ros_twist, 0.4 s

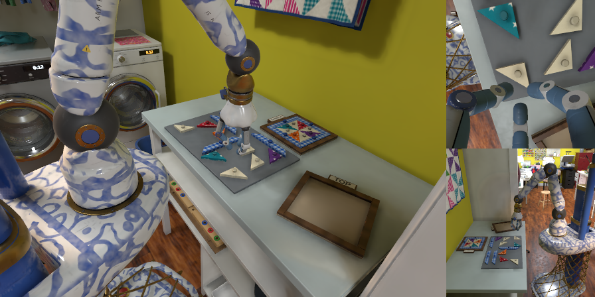R 361 -161 114, 12 5 -99, 47 -88 1, 20, tips 0 -18 147, 15 9 147, -15 9 147. Base. Camera -168 -445 520, 70 43 -57, 55 -83 4

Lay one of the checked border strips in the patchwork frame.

twist: {linear: {x: 0.129, y: 0.153, z: 0.025}, angular: {x: -0.26, y: -0.32, z: 0.24}}
gripper: {position: 0.020}
thumb: {thumb_x: 0.000, thumb_y: 0.000, thumb_z: 0.000}
index: {index_x: 0.000, index_y: 0.000, index_z: 0.000}
middle: {middle_x: 0.000, middle_y: 0.000, middle_z: 0.000}
cmd_vel: {linear: {x: 0.000, y: 0.000}, angular: {z: 0.000}}
